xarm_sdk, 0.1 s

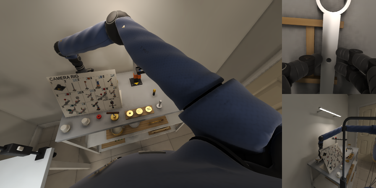R 832 308 29, 0 -1 -100, -100 -4 0, 22, tips 0 -23 176, 15 22 178, -15 21 178. Base. Camera 132 -16 659, 60 -14 -78, -22 -98 0
arm.set_servo_cartesian([832.2, 308.1, 28.6, -179.9, -0.3, -87.8])
arm.set_gripper_position(122)
arm.move_thumb(0.0, -23.0, 175.7)
arm.move_index(15.2, 21.5, 177.6)
arm.move_middle(-15.2, 21.3, 177.9)
base.move(0.0, 0.0, 0.0)

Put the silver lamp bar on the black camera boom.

arm.set_servo_cartesian([832.3, 308.1, 34.6, -179.9, -0.4, -87.8])
arm.set_gripper_position(39)
arm.move_thumb(0.0, -1.7, 166.6)
arm.move_index(15.2, 3.7, 170.7)
arm.move_middle(-15.2, 3.4, 171.0)
base.move(-0.1, 0.0, 0.0)
